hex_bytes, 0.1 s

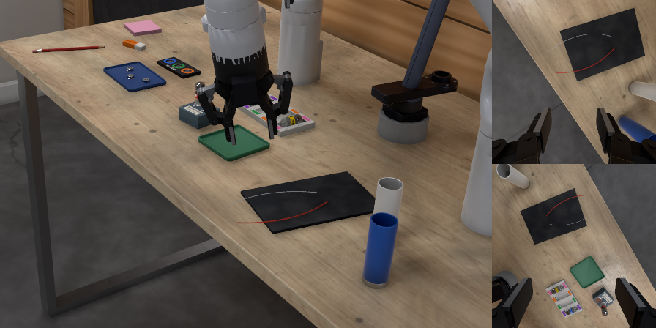R 37 397 1243, 9 99 -9, -99 9 -6, 85. L 29 526 1051, 16 96 21, 98 -18 6, 50. Camera 731, 2 49 87, 100 -4 0

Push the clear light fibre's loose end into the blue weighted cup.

80080080080080080000486A7958807C38338E27FA
